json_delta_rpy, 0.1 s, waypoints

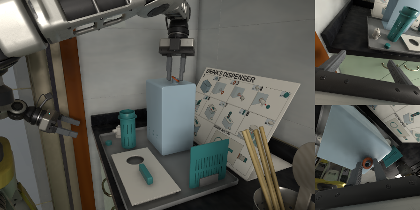R 517 -147 1094, -23 -17 -96, 59 -81 0, 29. L 263 151 880, 83 -32 -45, -36 -93 0, 110. Base. Camera 59 -656 1205, 58 76 -29, 80 -60 -1

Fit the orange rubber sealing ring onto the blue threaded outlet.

{"right": {"position": {"x": 0.0, "y": 0.1, "z": -1.6}, "rotation": {"roll": 0.2, "pitch": -0.1, "yaw": 0.2}, "grip": 0.37}, "left": {"position": {"x": 0.0, "y": -0.7, "z": -0.2}}, "base": {"forward": 0.1, "left": 0.0, "turn_left": 0.0}}
